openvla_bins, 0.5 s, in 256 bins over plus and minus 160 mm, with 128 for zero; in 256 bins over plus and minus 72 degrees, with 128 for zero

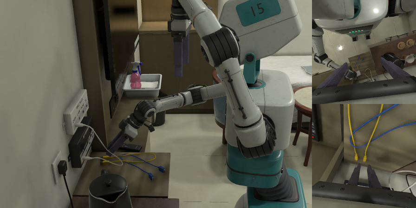R -205 208 1585, -64 73 25, 12 41 -90, 26. L 90 -130 1235, 4 91 42, -23 42 -88, 128. Base. Camera 909, -4 -91 -42

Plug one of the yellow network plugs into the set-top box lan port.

122 146 135 128 133 129 51 128 128 128 128 128 128 255 128 128 128
